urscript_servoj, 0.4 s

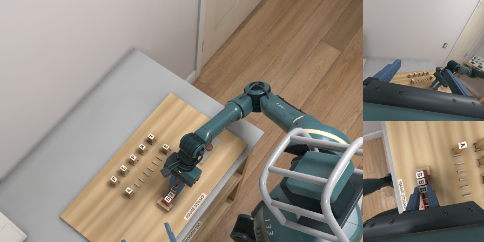R joints 52 39 -64 114 -114 78 -7, 417 -68 70, 12 38 -92, 96 -30 0, 19. L joints 8 24 16 139 -102 67 -13, 412 167 314, 64 -76 -7, -75 -65 10, 110. Torso joints 385. Base. Camera 224 457 1628, 15 -44 -89, -94 -34 1
servoj([0.9046, 0.6766, -1.1136, 1.9887, -1.9879, 1.3614, -0.1248]) # right
rq_move(211) # right
servoj([0.1331, 0.4181, 0.2764, 2.4325, -1.7821, 1.1736, -0.2299]) # left
rq_move(0) # left
set_torso([0.385])
set_base([0.000, 0.000, 0.0000])

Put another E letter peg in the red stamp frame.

servoj([0.8807, 0.6772, -1.1265, 1.9759, -2.0124, 1.3312, -0.1369]) # right
rq_move(179) # right
set_base([0.000, 0.000, 0.0001])
